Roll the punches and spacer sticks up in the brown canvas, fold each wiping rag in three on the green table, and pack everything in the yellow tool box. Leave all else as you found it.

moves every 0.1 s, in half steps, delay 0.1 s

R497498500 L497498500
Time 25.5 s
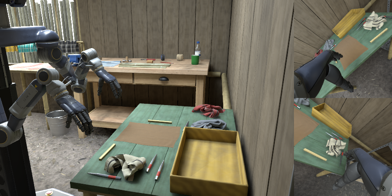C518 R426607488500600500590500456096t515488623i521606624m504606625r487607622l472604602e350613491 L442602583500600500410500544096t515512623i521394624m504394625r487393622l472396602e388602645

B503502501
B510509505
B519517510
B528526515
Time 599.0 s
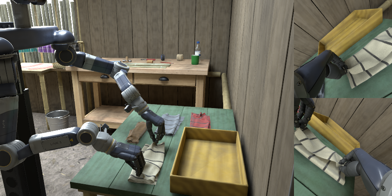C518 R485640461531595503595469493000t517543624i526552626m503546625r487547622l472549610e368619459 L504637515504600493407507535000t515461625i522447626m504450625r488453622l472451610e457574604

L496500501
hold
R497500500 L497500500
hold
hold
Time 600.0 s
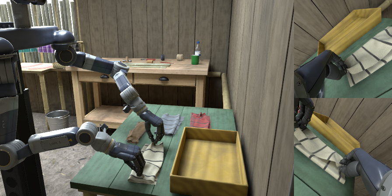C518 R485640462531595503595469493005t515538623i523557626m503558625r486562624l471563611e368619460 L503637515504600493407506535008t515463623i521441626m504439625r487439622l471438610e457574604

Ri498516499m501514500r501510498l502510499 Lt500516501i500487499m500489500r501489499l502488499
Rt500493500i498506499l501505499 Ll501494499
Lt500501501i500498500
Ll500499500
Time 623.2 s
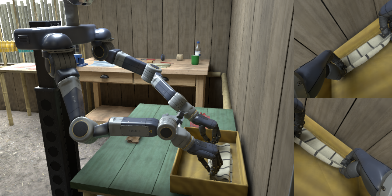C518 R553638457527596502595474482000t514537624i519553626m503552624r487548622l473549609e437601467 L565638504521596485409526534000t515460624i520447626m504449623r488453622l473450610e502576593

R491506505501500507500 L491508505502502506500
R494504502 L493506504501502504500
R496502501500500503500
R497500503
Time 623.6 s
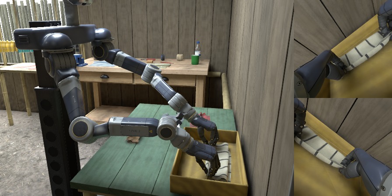C518 R551640458522597503596479482000t514537624i519553626m503552624r487548622l473549609e437601467 L563640504517597486409521535000t515460624i520447626m504449623r488453622l473450610e501577593

L497500503
hold
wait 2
Rt504521492i501489496m501498499r500501500l499502500 Lt503481492i500514494m501500500r500497500l499498500
Rt502505497i502502499m501508501r500507500l498509501 Lt501497498i501499500m500490502r499489501l498489501
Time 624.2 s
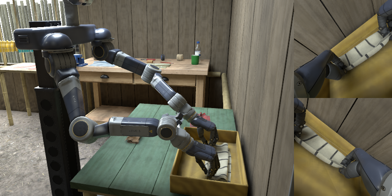C518 R551640458522598503596479482000t514537624i519553626m503552624r487548622l473549609e437600467 L563640504517597486409521535000t515460624i520447626m504448623r488453622l473450610e501577593

Rt501487500i502516500m501515501r499522500l498521501 Lt501515500i502484500m500483502r499480501l498476501
Rt501481500i501520500m500517501r500521500l500523500 Lt500523501i501481499m500480501r500478500l501476500
Rt501478500i501518499m500514500r501515499 Lt500523501i500482499r501486499
Rt500489500i500510499m500510500r502509499l501509499 Lt500512501i500490499m500492501r501491499
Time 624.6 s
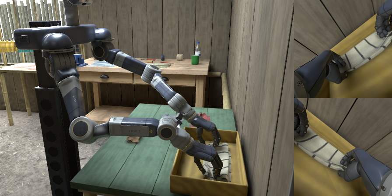C518 R551640458522598503596479482029t515525624i521569626m504568625r486569623l471571610e437600467 L563640504517597486409521535029t515475624i521431626m504430625r487432623l472427611e501577593

Ri500504500r501506499l501505499 Lt500504500r500494499l500497499
Rr500504500 Lm500498500l500498499
Rt500501500 Lt500499500
hold
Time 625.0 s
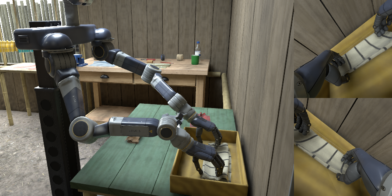C518 R551640458522598503596479482043t515518624i521576626m504575625r487576622l472578609e437600467 L563640504517597486409521535042t515482624i521425625m504424625r487424621l472422609e501577593

R497498503
L497498503
R496498501 L495498504
R494498502 L495498504
L495498504
R495498504 L494498502
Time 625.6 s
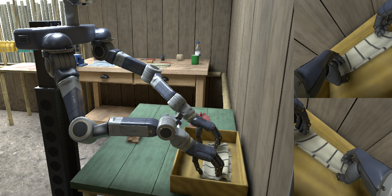C518 R551640458522598503596479482042t515518624i521576626m504575625r487576622l472578609e436601467 L563640504517597486409521535042t515482624i521425625m504424625r487424621l472422609e501577593

R493496504 L493498504
R493496504 L493496504501500502500
R493496504501500502500 L491496505
R490496504500500503500 L490494504500500503500
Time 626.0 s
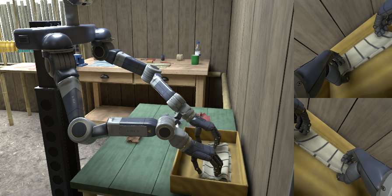C518 R550640458522598503596479482042t515518624i521576626m504575625r487576622l472578609e435601467 L562640505517598486409521535042t515482624i521425625m504424625r487424621l472422609e501577594

R490494504500500503500 L491496505
R491494505500500503500 L490494504501500502500
R491492505501500504500 L488492505503500503500
R488488505 L488488505501500504500
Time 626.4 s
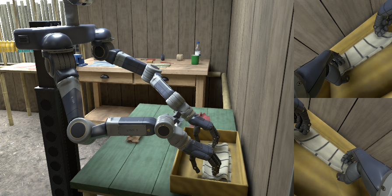C518 R548639459519598504597482482042t515518624i521576626m504575625r487576622l472578609e435602467 L559639505515598487408519535042t515482624i521425625m504424625r487424621l472422609e502577595

R490480504500500503500 L491480505501500504500e507486505
R490474506501498504500 L491472505501500504500e510482505
R491464508501498504500 L491464508501500504500e509482508
R495456512501500504500 L493458514501500504500
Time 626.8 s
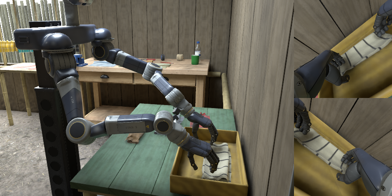C518 R546635459516599505597485483042t515518624i521576626m504575625r487576622l472578609e434601466 L557635506512599488408515535042t515482624i521425625m504424625r487424621l472422609e504574597

R497446518500500506500 L497446521501500504500
R501438526e521476484 L498440528501502504500
R503438534501500504500 L502440536501500504500
R506444543 L503446546503500503500
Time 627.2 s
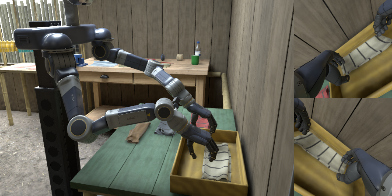C518 R545625463514599505598487483042t515518624i521576626m504575625r487576622l472578609e437598464 L557625510509599489407513536042t515482624i521425625m504424625r487424621l472422609e506571602

R504460539500500503500 L502462538e509478535
R501482520 L500482521e505488514
hold
hold
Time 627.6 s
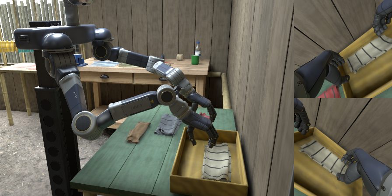C518 R546617470511599505598490483042t515518624i521576626m504575625r487576622l472578609e441594463 L558617517508599490407511536042t515482624i521425625m504424625r487424621l472422609e507567608

hold
L498498501498500501500
R498498507 L498498507
R500494537500498500500 L502496538
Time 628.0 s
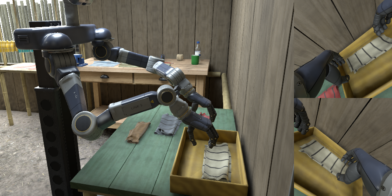C518 R546617469511599505598490483042t515518624i521576626m504575625r487576622l472578609e441594463 L558617517507599490407511536042t515482624i521425625m504424625r487424621l472422609e507567608

R505492570501498502500 L505494570501498502500
R508494588500498503500 L508494588e495502571
R508496594500498503500 L506496593500498503500e491500574
R509498593500498503500 L508498594e485502574
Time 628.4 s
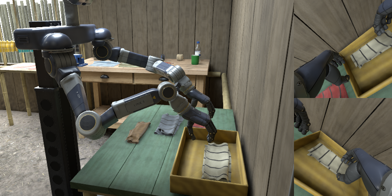C518 R548616484510599506598491484042t515518624i521576626m504575625r487576622l472578609e446595467 L559616531507599490407510535042t515482624i521425625m504424625r487424621l472422609e506568624

R508498591 L506500593503500503500e481504572
R508498591501498502500 L507500590503500503500e477504568
R507498590501498502500 L507498590500498503500e474502565
R507498590500498503500 L507498590500498503500e470500566
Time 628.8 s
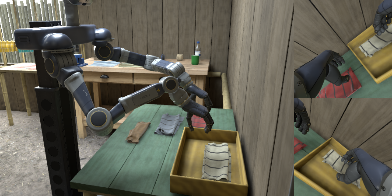C518 R550616504508599506599493485042t515518624i521576626m504575625r487576622l472578609e453594474 L561616551505599491406508534042t515482624i521425625m504424625r487424621l472422609e501569640

R508500591 L505500591503498503500e469502559
R508498588501498502500 L507498590e468498555
R507498590501498502500 L507498590501498502500e467496553
R507498590500498503500 L507500590500498503500e464498550
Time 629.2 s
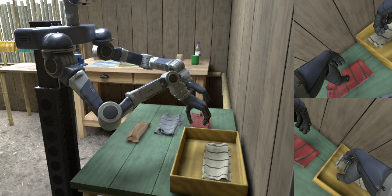C518 R552616521506600506599494486042t515518624i521576626m504575625r487576622l472578609e459592480 L563616569503600491406506533042t515482624i521425625m504424625r487424621l472422609e495569650

R508500588 L505500588e464498544
R506504583500498500500 L507504584501498502500
R503512574500498500500 L505512575
R500526558 L500526558501500502500
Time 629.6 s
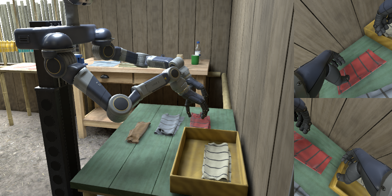C518 R554617540505600506599496488042t515518624i521576626m504575625r487576622l472578609e467588490 L565617588502600492405505532042t515482624i521425625m504424625r487424621l472422609e487569661

R500538545 L498538547
R497548537e503504524 L496546538
R496550532 L495548534
R497544527 L495542528e486514505
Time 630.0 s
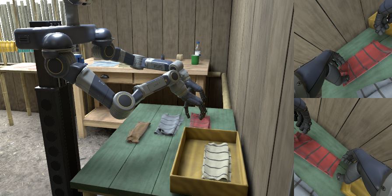C518 R555624552505600506599496488042t515518624i521576626m504575625r487576622l472578609e469588498 L565624599501600492405504532042t515482624i521425625m504424625r487424621l472422609e480573665

R496534522 L496534522
R498520513 L496520514
R497508505 L497510505
hold
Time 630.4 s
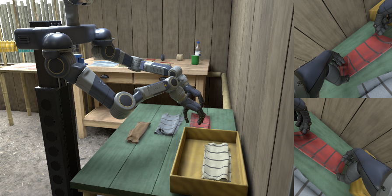C518 R554632557505600506599496488042t515518624i521576626m504575625r487576622l472578609e468590502 L565632605501600492405504532042t515482624i521425625m504424625r487424621l472422609e477576666

hold
hold
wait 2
R497498497 L496496495
hold
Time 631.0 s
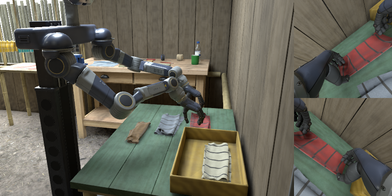C518 R554633557505600506599496488042t515518624i521576626m504575625r487576622l472578609e468590502 L565633605501600492405504532042t515482624i521425625m504424625r487424621l472422609e477576666

L497498497
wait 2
R499500498 L499500498
R499504498 L499502498
R497512500 L497512497
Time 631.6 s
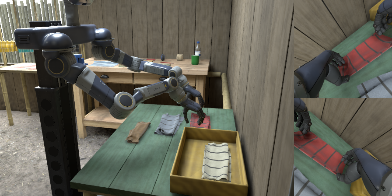C518 R554633557505600506599496488042t515518624i521576626m504575625r487576622l472578609e468590502 L565633605501600492405504532042t515482624i521425625m504424625r487424621l472422609e477576666

R496520498 L497520497
R497528497 L499528498
R500532497 L500530500
R500530500 L499528498
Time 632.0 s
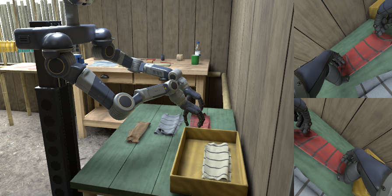C518 R554637557505600506599496488042t515518624i521576626m504575625r487576622l472578609e467591502 L565637604501600492405504532042t515482624i521425625m504424625r487424621l472422609e477578665

R497524500 L499526498
R496518498 L499520498
R499514498 L499514498
R499510498 L497510500e506498498
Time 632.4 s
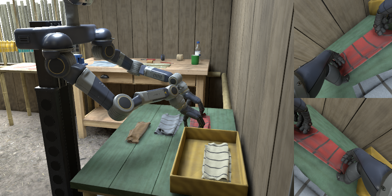C518 R555643557505600506599496488042t515518624i521576626m504575625r487576622l472578609e466592503 L565643604501600492405504532042t515482624i521425625m504424625r487424621l472422609e477581663

R499508498 L497508500
R497506497501500502500
hold
Rm500501501
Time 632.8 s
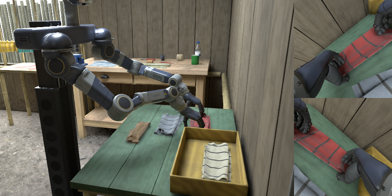C518 R555644557505600506599496488042t515518624i521576626m504575624r487576622l472578609e466593504 L565644604502600492405504532042t515481624i521425625m504424625r487424621l472422609e477581663

Lm500501501
Rm499501502
Lm499501501
Rt500504500i500495500m500498501r500495500l500495500 Lt500496500i500504500m500504500r500504500l500505500
R496506498i500494500m500496501l500494500 Lt500495500i500505500m500505500l500506500
Rt500504500i500494499m500495500r500495500l500494500 Lt500495500i500505500m500505500r500505500
R496506498t500503500i500494500r500495500l500494500 Lt500495500i500505500m500505500r500504500l500505500
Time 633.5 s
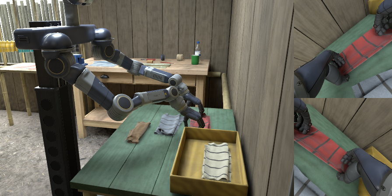C518 R555644557505600507599496488037t515521624i521572626m504573625r487572622l472574609e466593504 L565644604502600492405504532037t515480625i521428625m504427625r487427621l472426609e477581663

Rt500503500i500495500m500495500r500495500l500495500 Lt500495500i500505500m500505500r500504500l500505500
Rt500503500i500496500r500495500l500495500 Lt500495500i500506500m500505500r500504500l500505500
Rt500504500i500495500m500496501r500494500l500495500 Lt500495500i500506500m500504500r500504500l500505500
Rt500504500i500495500m500496501r500494500l500495500 Lt500494500i500506500m500504501r500504500l500505500
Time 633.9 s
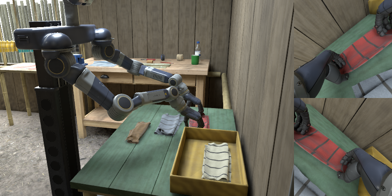C518 R555644557505600507599496488027t515525624i521565625m504568625r487566622l472567609e466593504 L565644604502600492405504532026t515475625i521434626m504433625r487433621l472433609e477581663

Rt500504500i500495500m500496501r500494500l500495500 Lt500494500i500507500m500504501r500504500l500505500
Rt500504500i500494500m500496500r500494500l500496500 Lt499494499i500507499m500505500r500504500l500505500
Rt499504500i500495500m500496500r500494500l500495500 Lt499493499i500508499m500506499r500504500l500505500
Rt499505500i500494500m500495500r500494500l500495500 Lt499493499i500507499m500506499r500504500l500505500
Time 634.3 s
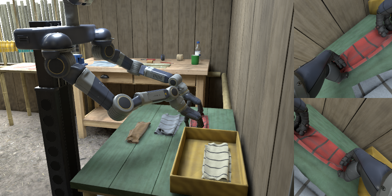C518 R555644557505600507599496488018t516528624i521559626m504564625r487559622l472561609e466593504 L565644604502600492405505532016t516470625i521440626m504437626r487438621l472439609e477581663

Rt499506500i500494500m500501501r500494500l500495500 Li500506500m500505500r500504500l500505500
Rt500506500i500494500r500494500l500495500 Lt499496500i500506500m500505501r500504500l501505500
Rt500506500i500494499r500494499l500495500 L497506500t499500499i500507499m500505500r500504500l501505500
Rt500507499i500493498r500494499l501495500 Li499508498m500501499r500505500l500505500
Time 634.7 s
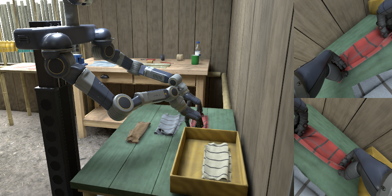C518 R555644557505600507599496488011t515532625i521554626m504563625r487552622l472555609e466593504 L565644604502600492405505532009t516468625i522445626m504441626r487442621l472444609e477581663

Rt500508499l501495500 Lt499492498i499504499m500503499r500508500
Rt500507498i500496499m500500501r500502500l500501500 Lt500483495i499506497m500504498l500502500
Rt501515495i499492497m500497499l500502500 Lt502475492i499510495m500507497
Rt502524491i498487495m500495499 Lt502475491i499511495
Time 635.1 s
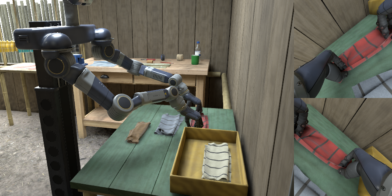C518 R555644557505600507599496488007t516534625i521551626m504563625r487548621l472551609e466593504 L565644604502600492405505532005t516466624i521449625m504442625r487450621l472449609e477581663

Rt502526490i498486494m500494498
hold
R500506497500500500500r500499500l500499500 Lt501478491i498513494r500501500l500501500
Ri500485494 L500506500i498514494m501506498
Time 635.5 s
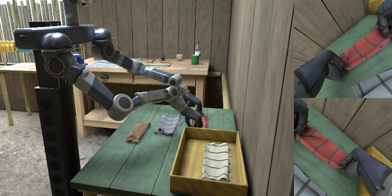C518 R555644557505600507599496488002t514538624i519551626m504558623r487551622l472552609e466593504 L565644604502600492405504532002t517463624i521448626m504444624r487451621l472449609e477581663

R502504496m500498500 L502506499
R503504495 L503506500
R503504495t504524490i502484494
R503504495 L503506503
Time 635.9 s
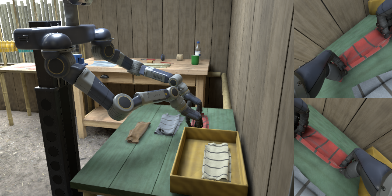C518 R555644557505600507599496489001t513538624i517551625m504557623r487550622l472552609e467592504 L566644604502600492405504532001t515463624i519448626m504446624r487452621l472450609e478581662

R503504495499500498500l500499500 L504506502500498500500
R505504496
L503506500500500497500
R503504497502502499500 L503506500
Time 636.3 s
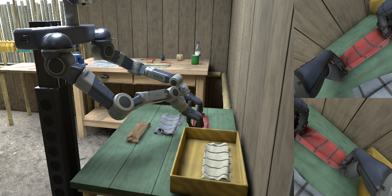C518 R557644557506600506599495489001t515537624i520551626m504557623r487550622l472551609e467592505 L567644604502600492405505531001t515463624i518448626m504446624r487452621l472450609e478581662

R505504496500502497500 L503506500
L503506500499500498500
R502504496499500498500 L502506499
R505504496 L502506499500498497500
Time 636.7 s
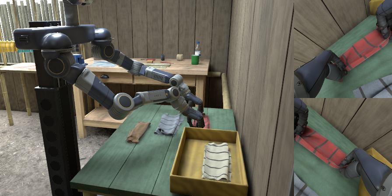C518 R558644557507600507599494488001t515538624i520551626m504557623r487550622l472551609e467592505 L568644603504599491405507532001t515463624i518448626m504446624r487452621l472450609e478582662

R505506496500500497500 L502506499
L502506499
hold
hold
